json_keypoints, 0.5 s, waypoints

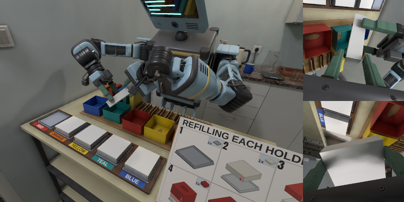R 513 -144 1036, 0 70 -72, -87 -36 -34, 107. L 519 -62 1092, -21 -70 -68, 1 -70 72, 38. Base. Camera 948 252 1339, -78 -38 -49, -47 88 5
{"right": {"points": [513.2, -227.3, 1122.4, 568.1, -121.1, 1057.9, 457.2, -166.3, 1014.8]}, "left": {"points": [544.1, 21.7, 1173.9, 518.9, -82.6, 1112.9, 518.4, -42.3, 1071.5]}, "base": [0.0, 0.0, 0.000]}

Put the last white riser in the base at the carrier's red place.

{"right": {"points": [514.1, -228.6, 1122.3, 566.8, -123.0, 1056.9, 460.0, -168.0, 1014.5]}, "left": {"points": [554.1, 54.4, 1207.4, 528.1, -49.8, 1146.5, 528.0, -9.5, 1105.1]}, "base": [-0.2, -0.1, 0.000]}
